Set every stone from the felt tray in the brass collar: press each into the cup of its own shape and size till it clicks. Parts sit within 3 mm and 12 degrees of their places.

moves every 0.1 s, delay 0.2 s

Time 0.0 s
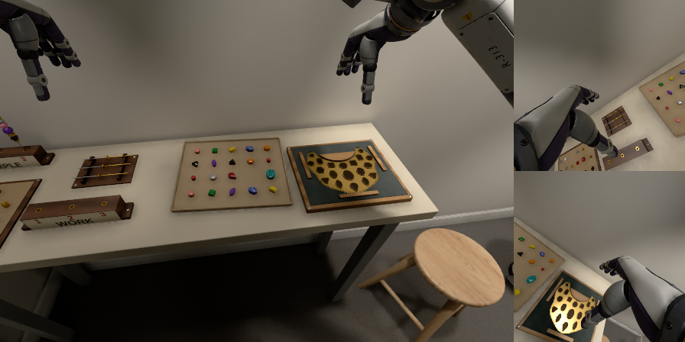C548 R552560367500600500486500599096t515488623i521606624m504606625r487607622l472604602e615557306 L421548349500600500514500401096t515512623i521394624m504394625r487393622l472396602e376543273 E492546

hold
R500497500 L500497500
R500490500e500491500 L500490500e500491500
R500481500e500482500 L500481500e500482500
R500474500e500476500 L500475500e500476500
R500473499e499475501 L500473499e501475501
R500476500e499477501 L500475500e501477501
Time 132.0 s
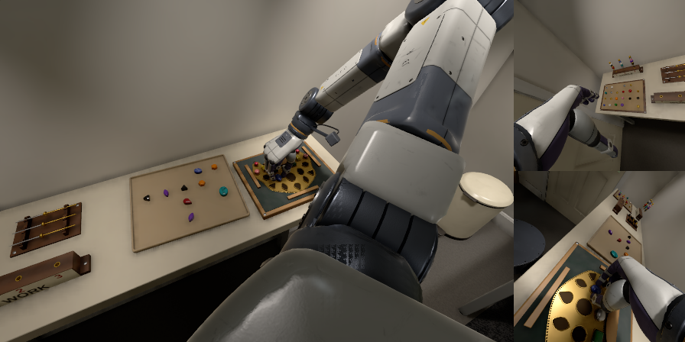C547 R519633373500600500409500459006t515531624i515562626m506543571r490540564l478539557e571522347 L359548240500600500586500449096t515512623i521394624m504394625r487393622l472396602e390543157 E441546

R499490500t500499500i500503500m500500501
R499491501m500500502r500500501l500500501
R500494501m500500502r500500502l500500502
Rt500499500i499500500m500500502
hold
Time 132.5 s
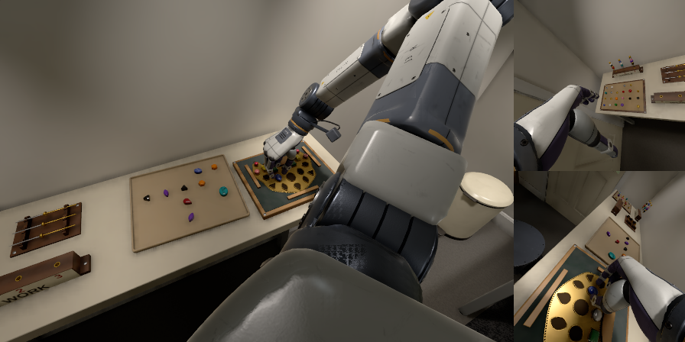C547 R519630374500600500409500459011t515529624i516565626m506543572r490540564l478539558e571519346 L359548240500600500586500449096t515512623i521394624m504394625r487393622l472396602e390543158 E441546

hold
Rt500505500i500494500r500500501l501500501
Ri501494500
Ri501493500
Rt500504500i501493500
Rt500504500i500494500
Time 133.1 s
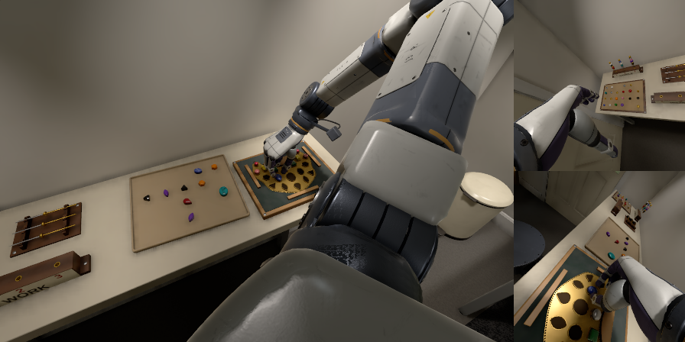C547 R519629374500600500409500459005t515532624i516561626m506543574r490540566l479539560e571519346 L359548240500600500586500449096t515512623i521394624m504394625r487393622l472396602e390543158 E441546

Rt500504500i501493499
Rt500504500i501495499
Rt500504500
R499503500t500504500
R500508500t500505500i500499500
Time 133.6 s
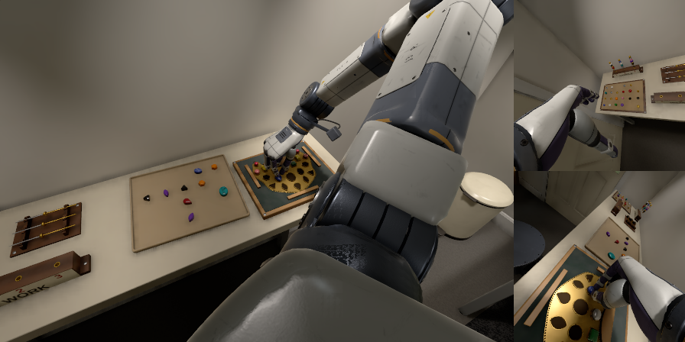C547 R519629374500600500409500459000t515538624i517552625m506543574r490540566l479539560e571519346 L359548240500600500586500449096t515512623i521394624m504394625r487393622l472396602e390543157 E441546

R500512500t500503499i500497499
R500514500t501508497i501491497m500500499r500500498l500500498
R501516500t501513495i502486495m500500497r500500497
R502515501500500500500t501509497i501491497l500500497
Ri501493498m500500497r500500497
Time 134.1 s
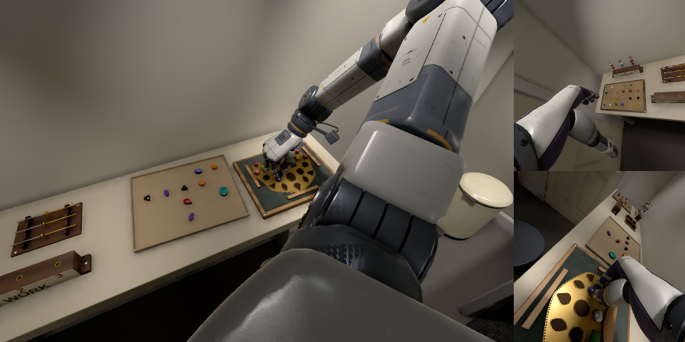C547 R519632374500600500409500459000t515539624i517551625m506544573r490540565l479539559e571521348 L359548240500600500586500449096t515512623i521394624m504394625r487393622l472396602e390544159 E441546

Rm500500497r500500497l500500498
Rl500501498
R502513501t501508498
R502505501t501501499i500501500m500500501r499501501l501500500
R500496501t501488501i499516502m500500504r500500502l501499502
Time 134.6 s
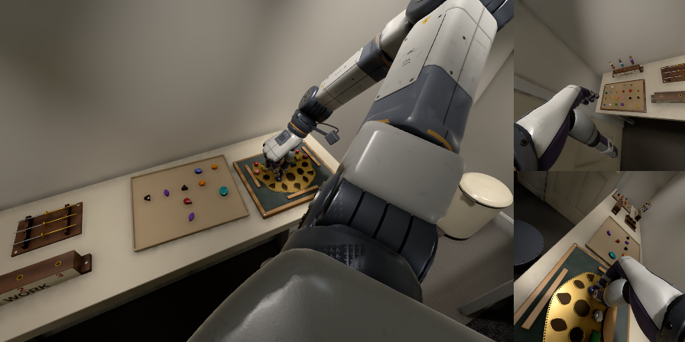C547 R519632375500600501409500459000t515539624i517550625m506544569r491540561l479540555e571521348 L359549240500600500586500449096t515512623i521394624m504394625r487393622l472396602e390544159 E441546

R493490499499501500500t500479500i498525500m500500505r500500502l500498503
R484486496500502500500t500481500i498525501m500500504r500500502
R472488492500504500500i499519498r500500502l500500502
R462492490500505500500i500506499r500500502
R452497489500506500500r500500502
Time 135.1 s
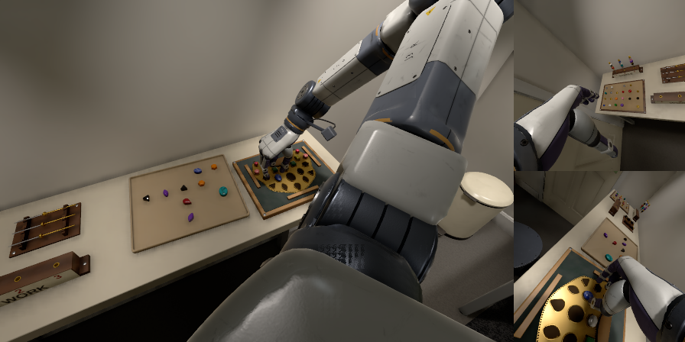C547 R515628372500600500408500461023t515520625i515573626m506543574r490540564l479538558e570518345 L359548240500600500586500449096t515512623i521394624m504394625r487393622l472396602e390543157 E441546

R447500488500506500500l500500501
R449504488500506501500
R455507489500506501500
R464509491500505501500
R473509494500504500500
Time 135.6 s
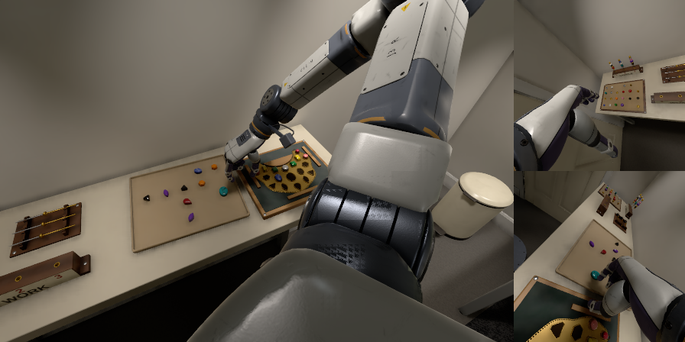C547 R491627367500600500404500470027t515518624i515576626m506543574r490540566l479539560e562518350 L359548240500600500586500449096t515512623i521394624m504394625r487393622l472396602e390543157 E441546

R481509496
R487507497500502501500
R493505498
R497503499
R499502500501500500500
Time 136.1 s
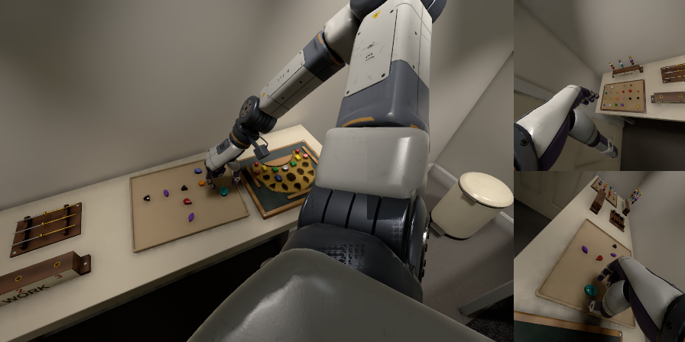C547 R480631364500600499403500476027t515518624i515576626m506543574r490540566l479539560e553522355 L359548240500600500586500449096t515512623i521394624m504394625r487393622l472396602e390543157 E441546

hold
hold
hold
hold
R500507500500499500500t500511500i500489500
R500514500t500502500i500497500r500500499l500501499
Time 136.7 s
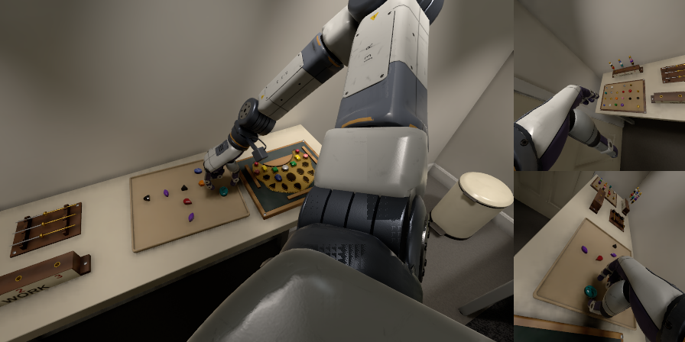C547 R479632364500600500403500476027t515518624i515576626m506543574r490540566l479539560e553523356 L359548240500600500586500449096t515512623i521394624m504394625r487393622l472396602e390543158 E441546

R500515500500499500500t500503500i500495500r499500500l500501500
R500511501t500504500i500495500
Rt501504500r500500501
Rt501505500
Ri500496499
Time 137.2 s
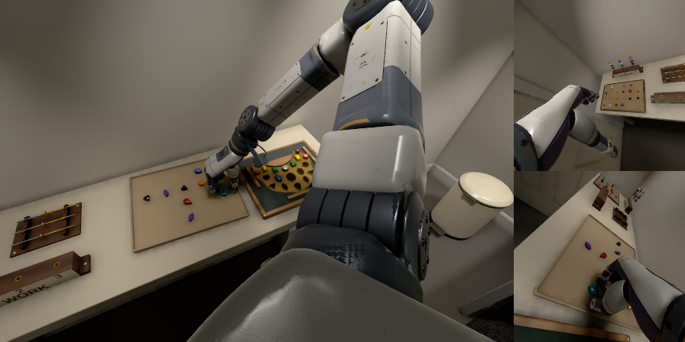C547 R479637364500600500403500475016t515525624i515567626m506543574r490540566l478540559e552527357 L359548240500600500586500449096t515512623i521394624m504394625r487393622l472396602e390543157 E441546

Ri500497499m500500499r500500499l501500499
Rt500502500i500499500m500500501r500500499l501499500
Rt500503500m500500501r499500500
Rm500500501r500500501
Rt499503499i499499499
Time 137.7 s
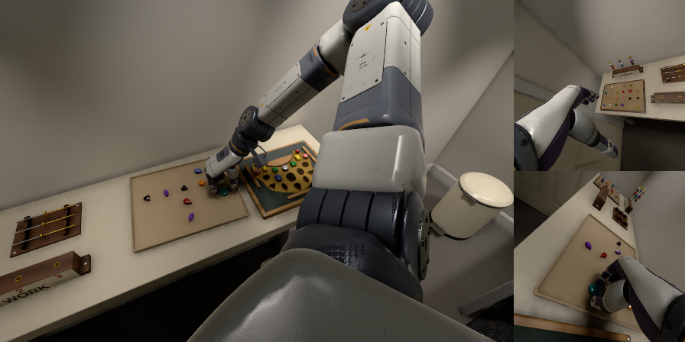C547 R479637364500600500403500475012t515527625i515565626m506543574r490540565l479539559e552527358 L359548240500600500586500449096t515512623i521394624m504394625r487393622l472396602e390543157 E441546

hold
hold
R500498500i500498499
R500494500t500503500
R500487500
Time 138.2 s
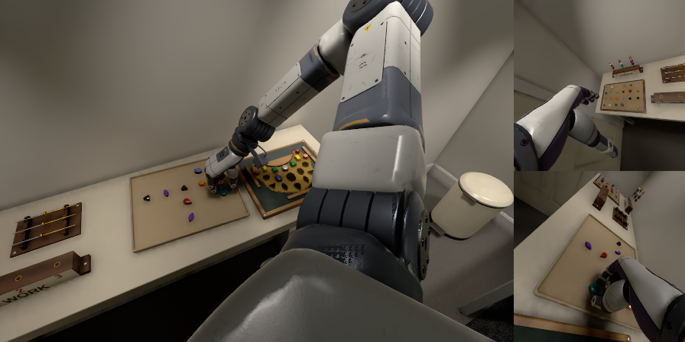C547 R479637364500600500403500475011t515529624i515566625m506543575r490540566l479539560e552527358 L359548240500600500586500449096t515512623i521394624m504394625r487393622l472396602e390543157 E441546

R500483500m500500499r500500499
R500487500t501502499m500500498r500500498l500501499
Rm500500497l500501498
R500500500r500501498
hold
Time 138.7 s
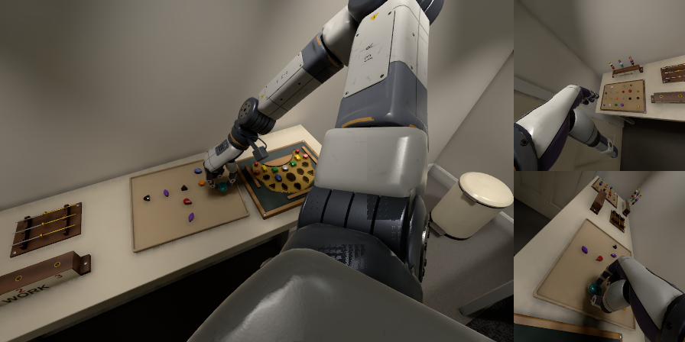C547 R479632364500600500403500475011t515529624i515566625m507544573r490540565l479539559e553523356 L359548240500600500586500449096t515512623i521394624m504394625r487393622l472396602e390543158 E441546

hold
R507494502500499500500
R517488504500498500500
R528485506500497500500
R537488508499496500500
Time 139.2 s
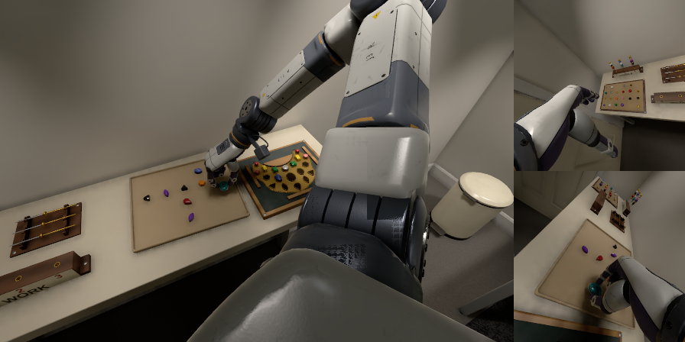C547 R481630365500600500403500474011t515528624i515566625m507544572r490541564l479540558e553522355 L359548240500600500586500449096t515512623i521394624m504394625r487393622l472396602e390543157 E441546

R546493511499494500500
R552498512500494500500
R555500513500494499500
R554500512500494499500
R549500512500494499500
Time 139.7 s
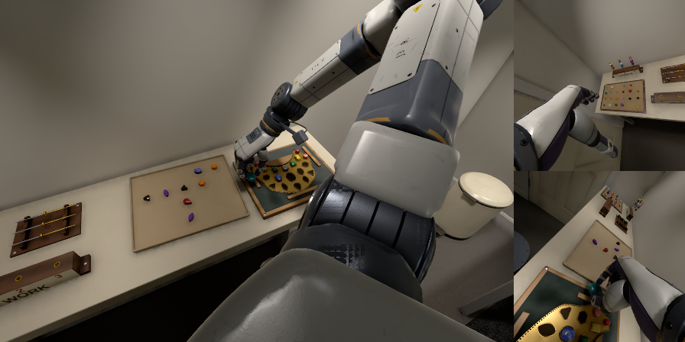C547 R502626369499600500406499466011t515528624i515565625m507544572r490541564l479540558e565518348 L359548240500600500586500449096t515512623i521394624m504394625r487393622l472396602e390543157 E441546

R544501510500495499500t499502500m500500499r500500499l500500499
R535503508500496499500
R527505506500497500500
R518506505500497500500
R512506503
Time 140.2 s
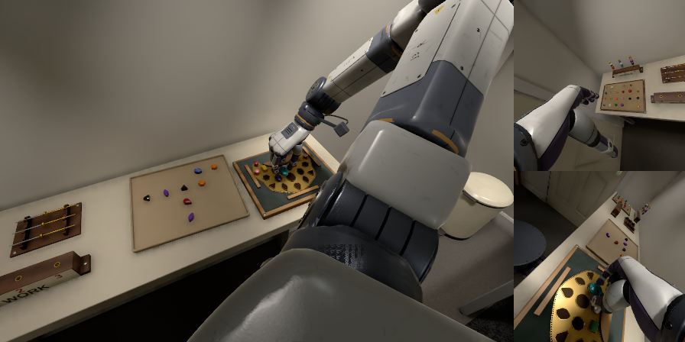C547 R524627375500600500409500458011t514528624i515565625m507544571r490541563l478540557e572517344 L359548240500600500586500449096t515512623i521394624m504394625r487393622l472396602e390543157 E441546

R506505502
R503503501
hold
R501501500
hold
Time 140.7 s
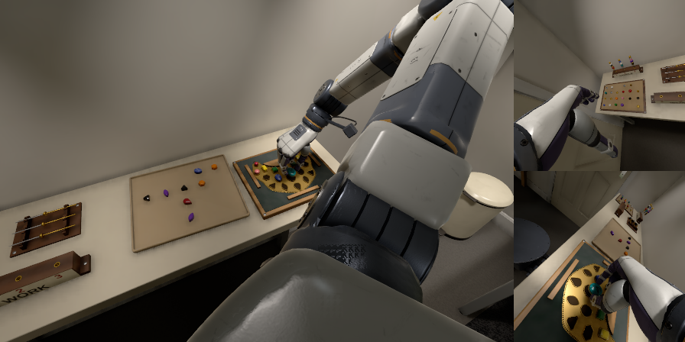C547 R529629376500600500410500456011t514528624i515565625m507544571r490541563l478540557e573519344 L359548240500600500586500449096t515512623i521394624m504394625r487393622l472396602e390543157 E441546

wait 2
R500502500500503500500
R500505499500505500500
R500507499
R500507499
R500506500
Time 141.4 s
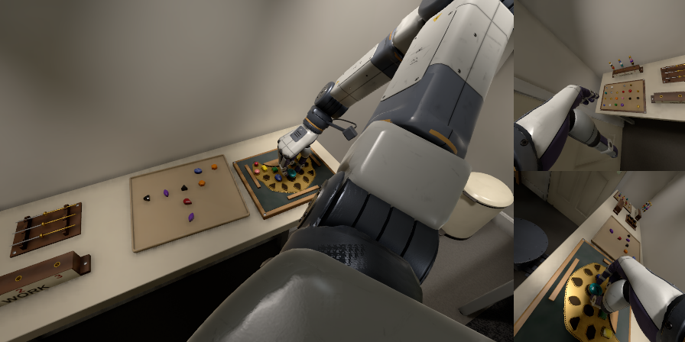C547 R529631376500600500408500460011t514528624i515565625m507544571r490541563l478540557e573520344 L359548240500600500586500449096t515512623i521394624m504394625r487393622l472396602e390543158 E441546

R500505500
hold
R501501500
hold
hold
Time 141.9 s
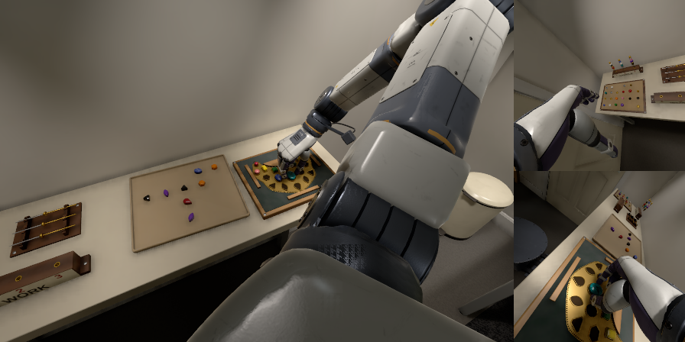C547 R529633376500600500408500460011t514528624i515565625m507544571r490541563l478540557e573521345 L359548240500600500586500449096t515512623i521394624m504394625r487393622l472396602e390543157 E441546

hold
Rt500501500i500499500
R500500500t500499500i500499500
R500499500t500498500i500502500
R500498500t500497500i500503500
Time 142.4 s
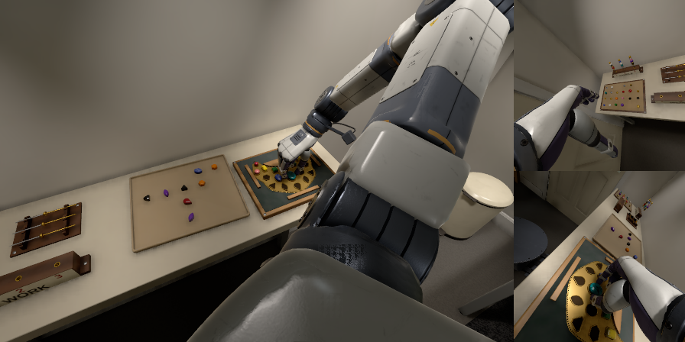C547 R529633376500600500408500460011t514529624i515566625m507544571r490541563l478540557e573521345 L359548240500600500586500449096t515512623i521394624m504394625r487393622l472396602e390543158 E441546

R500494500
R500490500t500498500i500501500m500500501r500500501l500500501
R499491500t501499500m500500502r500500502
R499495500l500500502
R499498500m500500502r500500502
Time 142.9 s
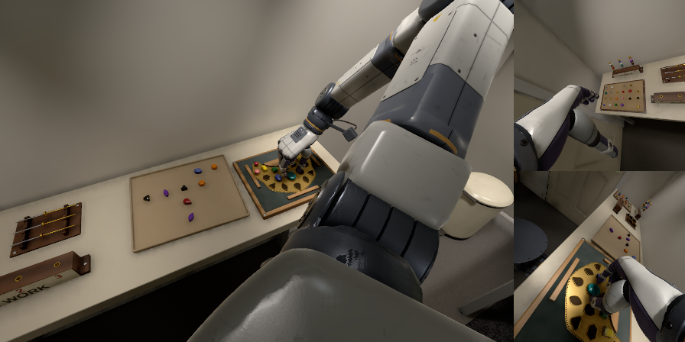C547 R529630376500600500408500460016t514525624i515569625m507544571r490541563l478540557e573520344 L359548240500600500586500449096t515512623i521394624m504394625r487393622l472396602e390543157 E441546

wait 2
Rl501499501
hold
Rt500505500i500496500m499500501
hold
Rt500505500i500495500
Rt500505500i500495500
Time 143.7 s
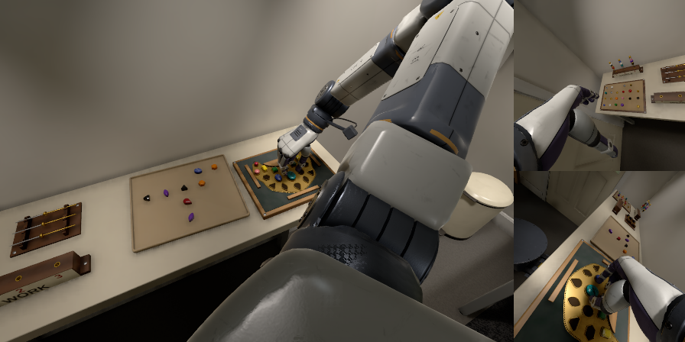C547 R529629376500600500408500460013t515527625i515567625m506543574r490541566l479539560e573519344 L359548240500600500586500449096t515512623i521394624m504394625r487393622l472396602e390543158 E441546

Rt500504500i500495500
Rt500505500i500495500
Rt500505500i501495500
Rt500505500i501495500
Rt500505500i501495500
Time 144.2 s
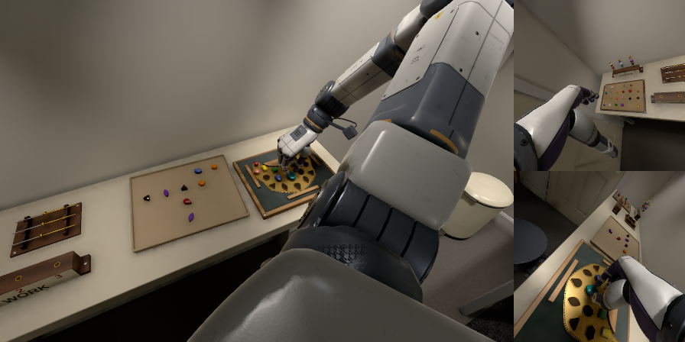C547 R529629376500600500408500460002t515534625i516560626m506543574r490541566l479539560e573519344 L359548240500600500586500449096t515512623i521394624m504394625r487393622l472396602e390543157 E441546

Rt500505500i500495500
Rt500505500i500495500
Rt500504499i500496499
R500503500t501509497i502491497m500500498r500500499l500501498
R500508500m501500497r500500497l501500497
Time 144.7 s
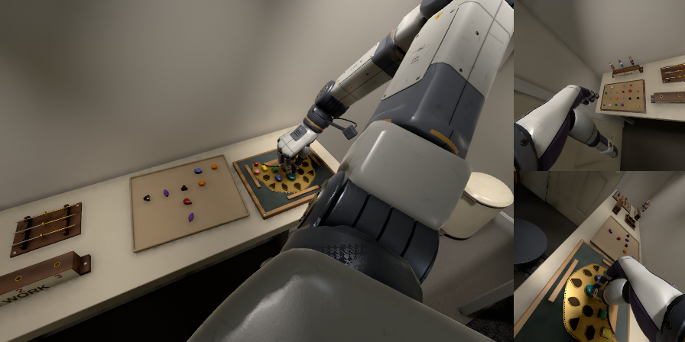C547 R529629376500600500408500460000t515541625i516554626m506543574r490541566l479539560e573519344 L359548240500600500586500449096t515512623i521394624m504394625r487393622l472396602e390543157 E441546

R500513500t500505498i501495498
R500515500t500507498i500492498m500500497r500500497l500500497
R501517500t501508497i501492497m500500497r500500497
R501517501t501509497
Rm500500498r499501499l500501499
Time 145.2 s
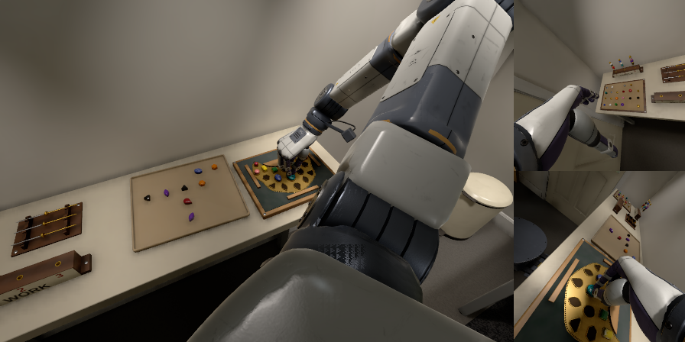C547 R528631377500600501408500460000t515541625i516552626m506543570r490541562l479539556e573521346 L359548241500600500586500449096t515512623i521394624m504394625r487393622l472396602e390544159 E441546

hold
hold
R501506501
R500496501498501499500t500503499i500499499m500500501r500500501l500500501
R496490502499505500500t500490500i499511500m500500504r500500502l500500502
R489485501500510500500t500481500i498518500m500500506r500501503l500500503
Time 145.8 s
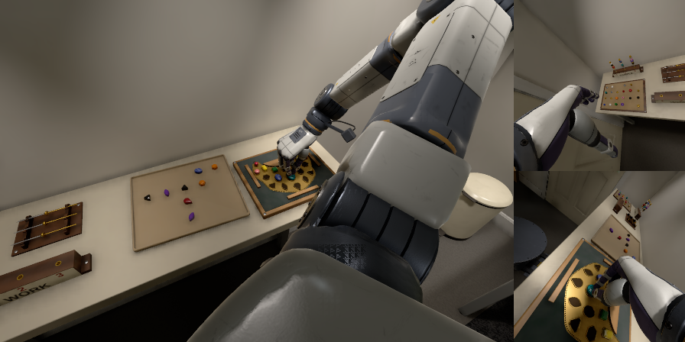C547 R529631376500600501408500460000t515541624i517552626m506544568r490541561l478540555e573520346 L359549240500600500586500449096t515512623i521394624m504394625r487393622l472396602e390544159 E441546

R481488501500516500500t500481500i498518500r500500503l500500502
R475494501500521500500i499511500l500500502
R469499504500526500500
R465500506500530500500r500499501
R463500506500531501500l501499501
